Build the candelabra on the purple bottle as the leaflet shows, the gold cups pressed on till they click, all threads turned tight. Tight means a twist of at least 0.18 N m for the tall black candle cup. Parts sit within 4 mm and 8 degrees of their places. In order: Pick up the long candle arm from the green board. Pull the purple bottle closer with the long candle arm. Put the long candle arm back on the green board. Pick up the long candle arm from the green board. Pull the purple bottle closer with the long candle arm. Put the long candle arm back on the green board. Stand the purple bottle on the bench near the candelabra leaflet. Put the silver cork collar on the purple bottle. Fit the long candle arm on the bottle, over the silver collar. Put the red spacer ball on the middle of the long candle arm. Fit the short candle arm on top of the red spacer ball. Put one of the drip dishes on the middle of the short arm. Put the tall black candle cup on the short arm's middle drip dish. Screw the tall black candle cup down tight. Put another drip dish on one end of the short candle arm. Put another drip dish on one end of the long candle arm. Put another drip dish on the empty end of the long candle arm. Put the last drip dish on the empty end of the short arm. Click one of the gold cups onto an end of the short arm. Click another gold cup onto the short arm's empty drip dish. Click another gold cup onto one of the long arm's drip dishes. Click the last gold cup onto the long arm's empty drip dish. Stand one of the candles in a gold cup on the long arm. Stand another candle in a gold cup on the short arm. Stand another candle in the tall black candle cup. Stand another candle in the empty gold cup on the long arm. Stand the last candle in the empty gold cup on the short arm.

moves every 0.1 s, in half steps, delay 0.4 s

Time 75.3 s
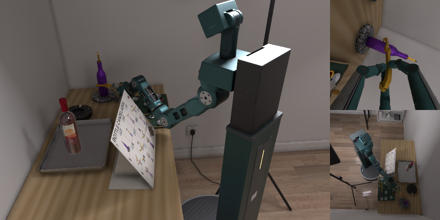C531 R427686627435515575502402521003t500494651i515508651m495503647e506695549

R512494492i458482467m530492479
Ri458482466m530492478
Ri458482466m530492479
R500500500i458482466m535489472
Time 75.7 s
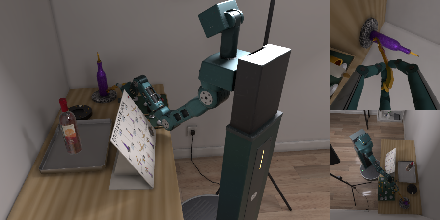C531 R433686625440517578500402522004t500493651i515509652m495503648e507696547

R501498501i458481465m535489472
R500498508503496494500i458481465m534489472
R495500513503490489500i458481465m530493479
R492500518505484485500i458481465m530493480
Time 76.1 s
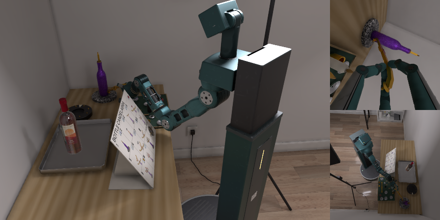C531 R434685624441519578499403523003t500495650i515508652m494503648e507697547

R491500520503482483500i458481465m534490474
R491498520503482483500i458481464m534490474
R492500518502484482500i459480464m534490474
R492500518503484480500i458480464m533490475
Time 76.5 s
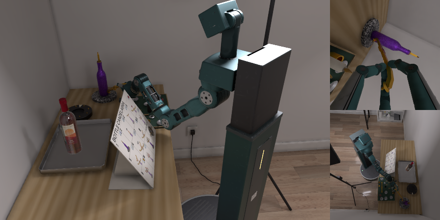C531 R433685625439520577495402522003t500494650i515508652m494503648e506695548

R491498517505484482500i458480464m533491475
R494498511496488481500i459480464m533491475
R497498506488494484500i458480464m529494481
R500496503484496482500i459480463m533491476
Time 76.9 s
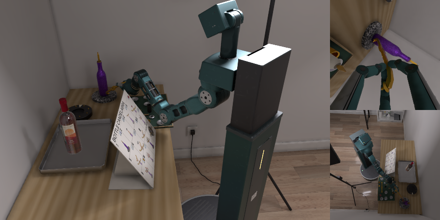C531 R431685629433527569480404518003t500494650i515508652m494503648e505690553

R500500500484498482500i459479463m533491476
R499500501484498482500i459480463m533491476
R500500500483498485500i459480463m533491476
Ri460480463m530494480
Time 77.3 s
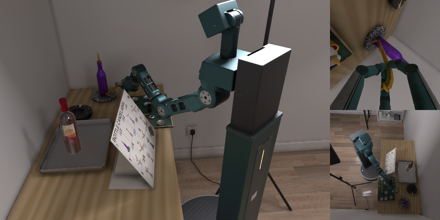C531 R430685631431537563466408518003t500495650i514508652m494503648e502683558

Ri460480463m530494480
Rt500523483i460480463m530494480
Ri460480463m531493480
Rt500512492i461484467m530496482
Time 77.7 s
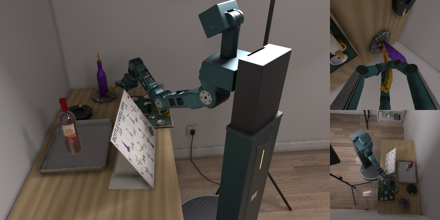C531 R430685631435552556455415527002t500495650i513508652m493504649e499674562

R496502504t500507496i467487476m524498488
R491504508t500505497i472490482m519500491
R490508510t500503498i477492487m514501494
R487514509t500502499i480493490m511501496
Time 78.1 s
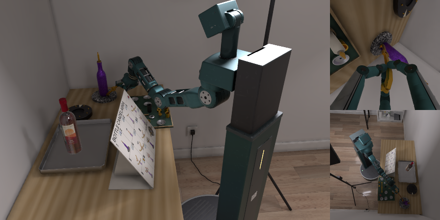C531 R430686631436553555454416529000t500498648i512507651m493504649e498673563

R485518511t500501499i483494491m509501497
R484520512i484495493m509501498
R488516511t501500500i486496494m509500497
R490512510t500499501i488496495m509500497
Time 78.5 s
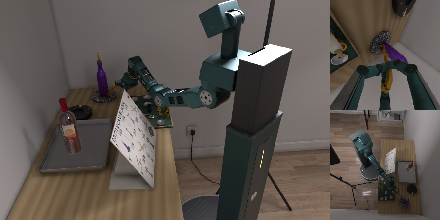C531 R430685632436553555455416528002t500497649i513507652m492505650e498672563

R491512508i488497495m510499496
R488514508i489497495m509499496
R487516509i489497496m509499497
R487514509i489497496m509499497
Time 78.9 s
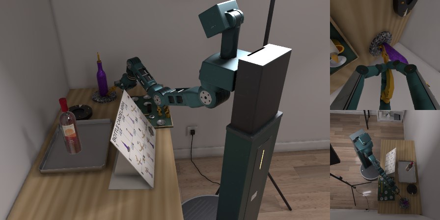C531 R428687633436553555455416528003t500496649i511506651m489506652e497670563

R490514510i490497496m508499497
R490514510i489497495m508499496
R490512510i490498495m508499496
R490512510i490498495m508499497
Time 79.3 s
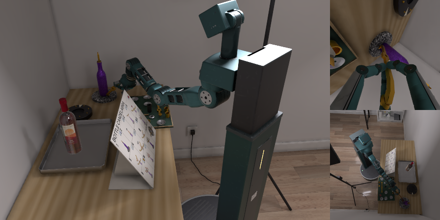C531 R426689634436553555454416528004t500495650i511507651m489506652e497669564

R488512508i490498496m508499498
R491512508t500502499i490498496m508499498
R494510505i490498496m508499497
Ri490498496m508499497
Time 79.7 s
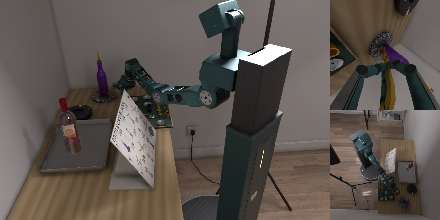C531 R425690635436553555454416529005t500494650i511507652m489506652e496667564

Ri490498496m508499497
Rt500505497i485495493m512497494
Rt500515490i475490484m523491485
R497504503t500523483i465484472m534485473
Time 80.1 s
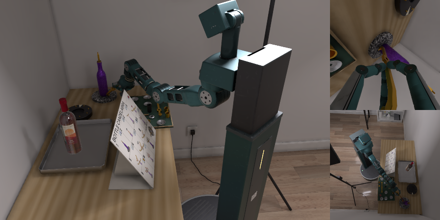C531 R424691636436553555454416529005t500494650i512507652m489506652e496666564

R500496497t500524482i464483470m535484471
R502488490i464483471m534484472
R498490480505500511500i464483470m534485472
R494502470509500522500t500516487i463483469m534485471
R491512462512500527500t500513490i468482472
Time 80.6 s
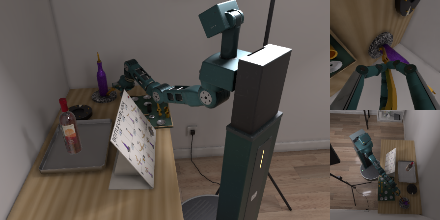C531 R424691636436554555454416529002t500496649i511506651m490506651e496666564

R484514460513502532500
R476510468513500532500
R467502482513498529500
R469496499511498520500
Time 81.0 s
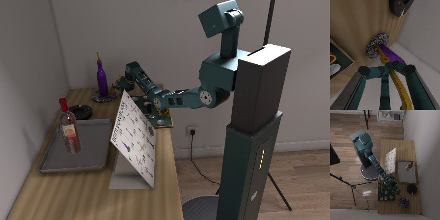C531 R423690632432545557462411525000t500503645i509505651m490506651e497674561

R481498504
R494498503501500504500
Rt500487507i503502501m498501501
Rt500492507
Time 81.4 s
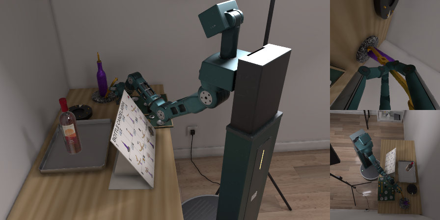C531 R417691626424525561482403517000t500503645i509505651m491505651e501687554

Rt500492507i503502502
Rt500492504i501500500
Rt500505496i487493494m513492493
Rt500514491i478488486m522487486
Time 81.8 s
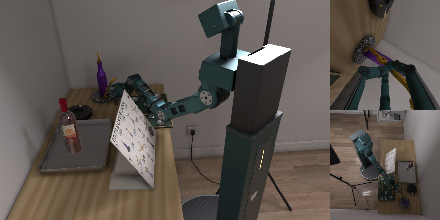C531 R416691627424521561485402515001t500502646i511506652m490506652e501687553

R499500501t500509494i484491490m516491490
R497500500500502500500t500495500i495497496m504497496
R496500501503504500500t500485503i504502500m496503500
R496498501504506502500t500485503i505503501m494504501
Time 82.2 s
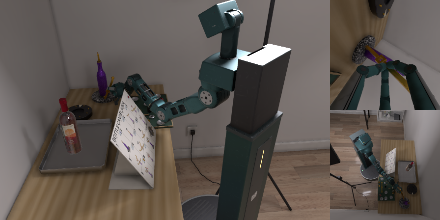C531 R416690627424521561485402515002t500496650i511506652m490506652e501687553

R497496503503508503500i506503501m493504501
R497496503503508503500m496502501
R494498503504508502500m499500500
R494498503504508502500i500500501
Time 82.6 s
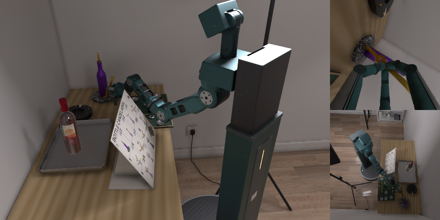C531 R415690627425521562485402514010t500488651i512507651m488507651e501687553

R494496503504508502500i499500500
R497498503503506500500
R497498500501504501500
hold
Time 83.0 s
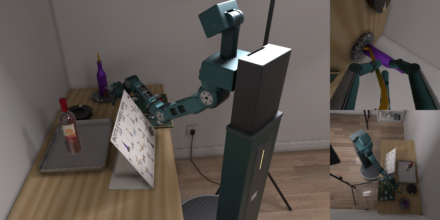C531 R415690628428518567488402513022t500481652i517510652m483510652e500688551

R500500500
hold
Rt500498500i502501500m498501500
R501498504496504504500t500493500i507504500m493504500
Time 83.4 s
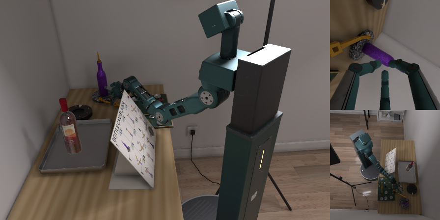C531 R414689628430516570489401511021t500481652i516509652m484509652e499687550

R504494510490510510500t500493500
R508490520482518516500
R510490526475526523500
R515490527469530526500
R518492527465532527500
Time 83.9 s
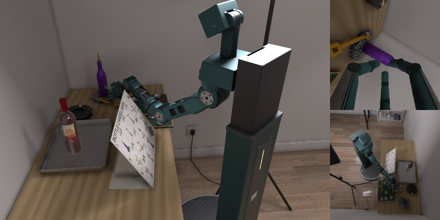C531 R414689629432516571491401514030t500477652i520511652m480511652e499687551

R518494527465534527500
R518498525464534529500
R518498519464534529500
R518500516462534527500
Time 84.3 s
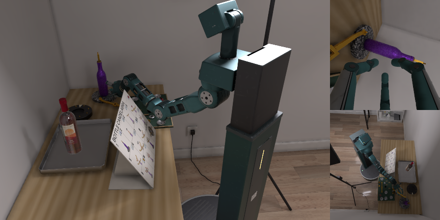C531 R417687634443520580511406531036t500474652i523513652m477513652e498684553

R518502513462534524500
R518504510462532524500
R515506505461532526500
R514506500460532524500
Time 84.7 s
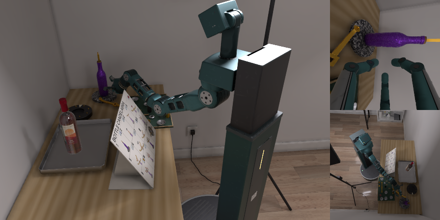C531 R421687639458531585539422548036t500474652i523513652m477513652e497680556

R514504498458532523500
R513504496460532521500
R510506490458532520500
R506504486457532521500
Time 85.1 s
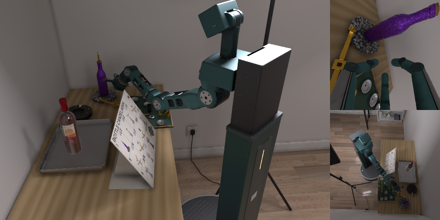C531 R425689641471549582564445555036t500474652i523513652m477513652e497675559

R506502483457532521500
R505500479455532520500
R502498476457530518500
R501494475456530517500
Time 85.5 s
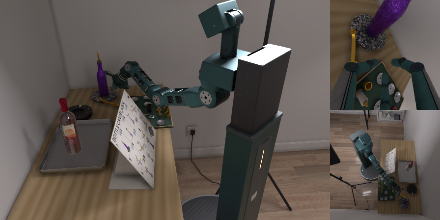C531 R428690639481568570582472550036t500474652i523513652m477513652e496670562

R500492470454528518500
R498490469454528518500
R495508469457526516500
R494528473460524513500
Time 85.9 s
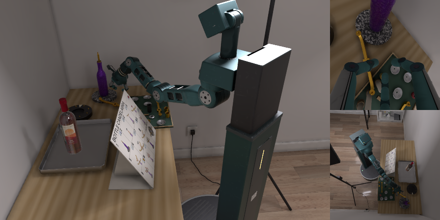C531 R428691634483585550594498534037t500474652i523513652m477513652e496665565

R495552480471516508500
R499564490487508504500
R500558497
R500540500
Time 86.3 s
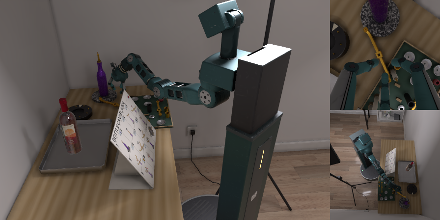C531 R428691627480595525598517513037t500474652i523513652m477513652e497661568

R500518500
R501506499
hold
hold
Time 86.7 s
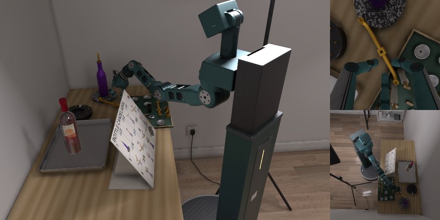C531 R427702625479596517598521505037t500474652i523513652m477513652e499665567

R499514499499500501500
R497530497
R497538497
R497534497500502500500
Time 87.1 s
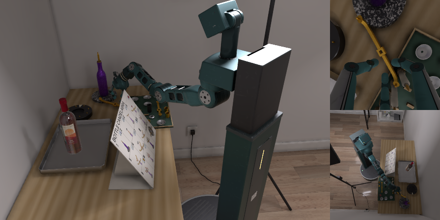C531 R427704625479596517598521505037t500474652i523513652m477513652e499667567

R499528499
R500524500
R500522500
R501522499
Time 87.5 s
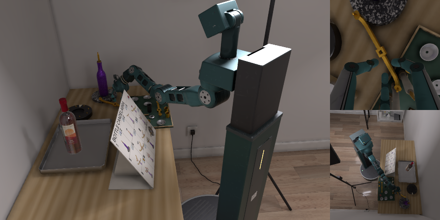C531 R427710624478596517598521505037t500474652i523513652m477513652e499668566

R500522500
R500520500
R500512500
hold
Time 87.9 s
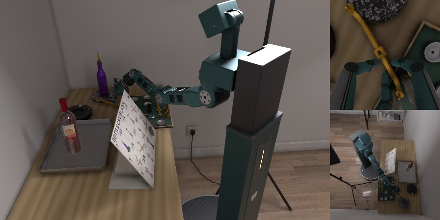C531 R427715624478596517598521504037t500474652i523513652m477513652e500670566

hold
Rt500502500i498499500m502499500
Rt500505500i496498500m504498500
Rm504498500
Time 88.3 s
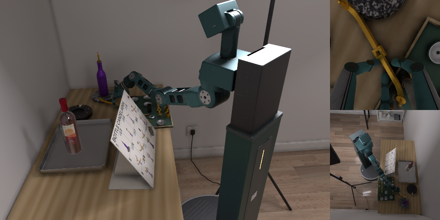C531 R427718624478596517598521504036t500474652i523513652m477513652e500671565

Rt500505500i496498500m504498500
Rt500505500i496498500m504498500
Rt500505500i496498500m504498500
Rt500505500i496497500m504497500
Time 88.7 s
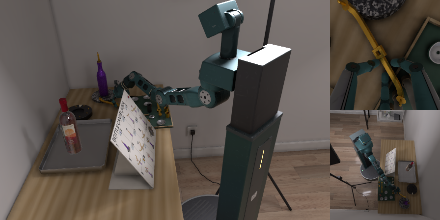C531 R427718624478596517598521504031t500477652i521512652m479512652e500671565

Rt500499500i500500499m504497500
Ri500500499m504497500
Rt500498500m505497500
Rm505497500
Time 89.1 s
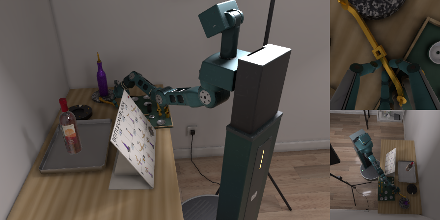C531 R427718624478596517598521504021t500483653i517510653m484510653e500671565

Rt500505498i495497498m505497497
Rt500513494i485491492m514492490
Rt500519490i476486485m522487483
Rt500516491i475485483m522487483
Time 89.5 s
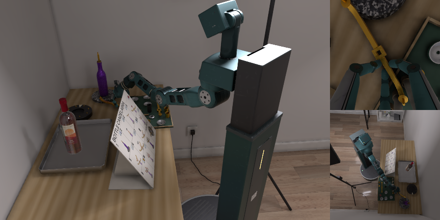C531 R427718624478596517598521504018t500482653i517510652m488507653e500671565

Rm519489485
Rt500510494
hold
hold
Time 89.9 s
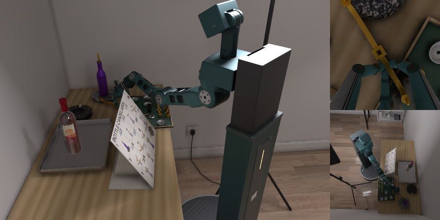C531 R427718624478596517598521504006t500492648i517510652m494503649e500671565

R500480500
R500460500
R500446500
R500442500
R500438500
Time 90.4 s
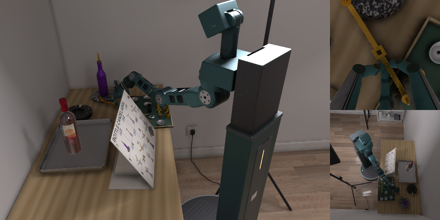C531 R427718624478596517598521504006t500493648i517510652m494503649e500671565

R500440500
R500438500
R503440500
R513444499
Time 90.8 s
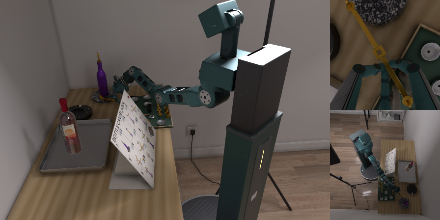C531 R427709624478596517598521504006t500493648i517510652m495503648e499669566

R528456501500498497500
R558474503502498496500
R586490504503496494500
R606500505503496492500
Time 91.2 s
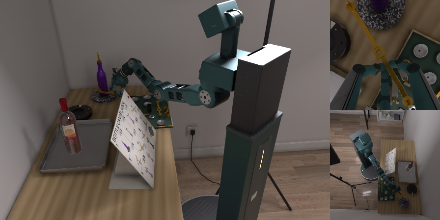C531 R427696624478596517598521504006t500493648i517510652m495503648e498664567

R610502504503496492500
R610504504503496492500
R610508504502496490500
R609510505502496493500
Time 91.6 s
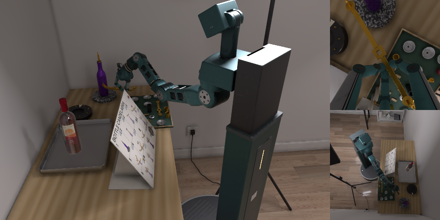C531 R438690624480596518598519506006t500493648i517510652m495503648e503668569

R610514506500498494500
R612518505
R610520504
R609524505
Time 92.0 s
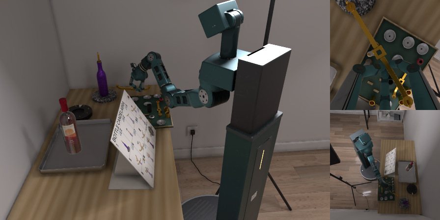C531 R461691625485597520599513509006t500493648i517510652m495503648e513678571

R603530505
R592546504
R574562502
R548562502
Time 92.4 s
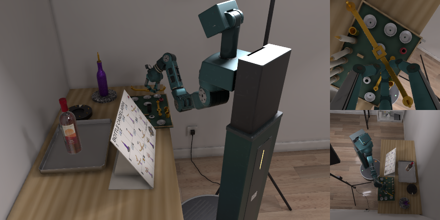C531 R483694626487597521599511510006t500493648i517510652m495503648e526685571

R525550501
R508528500
hold
hold
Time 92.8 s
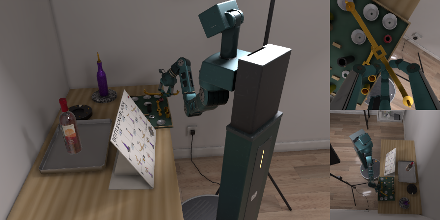C531 R502703627487597520599511510006t500493648i517510652m495503648e538693569

hold
R503506497504500504500
R506512497507500507500
R507518496508500509500
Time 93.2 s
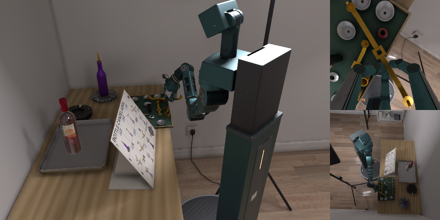C531 R506710627487597520599511510006t500493648i517510652m495503648e540696566

R506518497510500510500
R504520499507500510500
R503518500
R503516500501500501500
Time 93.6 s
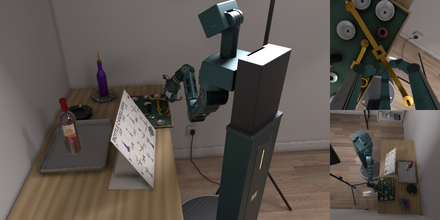C531 R506711627485596522599513511006t500493648i517510652m495503648e541698564

R501516499
R500516500
R500516500
hold
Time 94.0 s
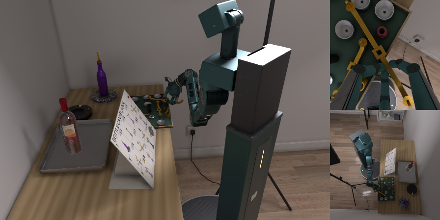C531 R507715627479594527598518511006t500493648i517510652m495503648e544702560

hold
hold
R499502499
Rm518490487
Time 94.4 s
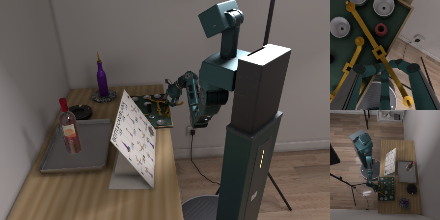C531 R507719627479594527598518511006t500493648i517510652m495503648e544703558

R500502500t500504498i481489489m511494493
Rt500493502i493496496m497502500
Rt500485504i502501500m487508503
Rt500483505i503502500m485509504
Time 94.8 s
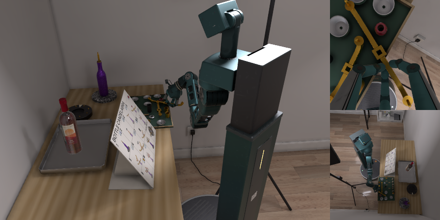C531 R507719627479594527598518511005t500493647i517510652m495503648e544704558

Rt500482506i503502501m486508504
Rt500482507m494503502
Rt500481507m499501500
Rt500477507i502501500m499501500
